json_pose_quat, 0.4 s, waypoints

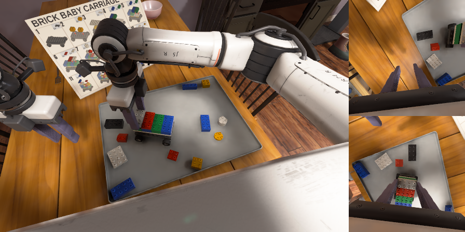R 436 29 859, 0 0 -100, 92 -39 0, 62. L 410 243 866, 0 0 -100, -27 -96 0, 44. Base. Head -14 57. Camera 138 -17 1290, 53 -13 -84, -24 -97 0
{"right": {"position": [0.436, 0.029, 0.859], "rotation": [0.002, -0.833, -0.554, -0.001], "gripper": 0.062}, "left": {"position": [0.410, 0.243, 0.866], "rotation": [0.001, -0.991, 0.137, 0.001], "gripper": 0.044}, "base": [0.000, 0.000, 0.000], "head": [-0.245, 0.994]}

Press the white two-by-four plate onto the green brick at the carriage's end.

{"right": {"position": [0.436, 0.028, 0.855], "gripper": 0.053}, "left": {"rotation": [-0.001, -0.990, 0.140, 0.000]}}
